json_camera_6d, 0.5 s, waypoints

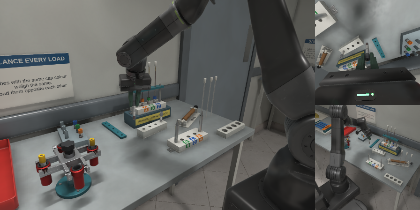R -93 -8 774, -12 79 61, -95 9 -30, 14. Camera 443, 3 -93 -36
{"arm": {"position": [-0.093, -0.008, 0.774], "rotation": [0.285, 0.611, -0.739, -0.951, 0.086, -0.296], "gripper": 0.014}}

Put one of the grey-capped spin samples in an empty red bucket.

{"arm": {"position": [-0.228, 0.028, 0.630], "rotation": [0.707, 0.530, -0.469, -0.653, 0.234, -0.720], "gripper": 0.009}}
